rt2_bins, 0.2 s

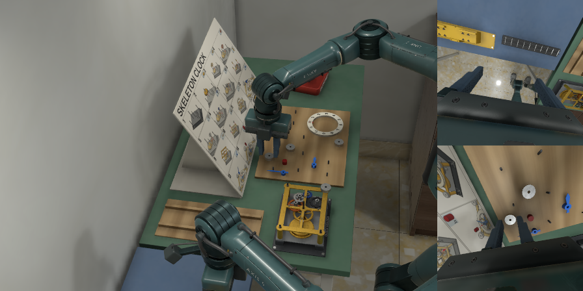R 524 -232 38, -1 0 -100, -99 10 1, 29. L 515 307 173, 0 0 -100, 0 -100 0, 110. Base. Camera 323 913 1139, 21 -70 -68, -97 -22 -7

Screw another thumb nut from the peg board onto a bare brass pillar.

0 128 128 122 128 128 128 187 128 128 128 128 128 128 0 128 128 128
